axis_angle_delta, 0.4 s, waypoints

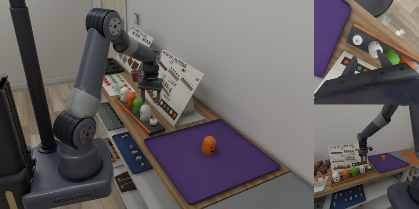R 408 294 129, 0 0 -100, -86 51 0, 61. Base. Camera 108 -792 738, 26 84 -48, 96 -28 2

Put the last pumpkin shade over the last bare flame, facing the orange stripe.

position: 8.9 -13.4 1.6; rotation: 0.04 0.18 0.98 0.5; gripper: 7.3
base: 0.0 0.0 0.0
